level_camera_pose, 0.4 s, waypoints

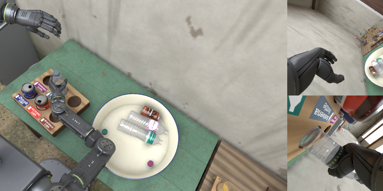R -269 969 612, 36 7 93, -93 1 36, 28, tips 13 18 103, 17 60 104, 3 58 103, -10 58 102, -24 63 92. L -229 579 546, 61 78 11, -78 59 20, 45, tips 13 -10 105, 18 -68 105, 3 -68 105, -11 -69 102, -23 -70 92. Base. Camera 1119, 16 86 49, 98 -18 0
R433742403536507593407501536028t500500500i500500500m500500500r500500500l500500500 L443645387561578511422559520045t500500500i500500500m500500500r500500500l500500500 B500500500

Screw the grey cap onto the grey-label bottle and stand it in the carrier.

R433744403536507593407501536013t500511498i500495499m500500501r500499500l501498500 L442645387561578511422559520046r500501500
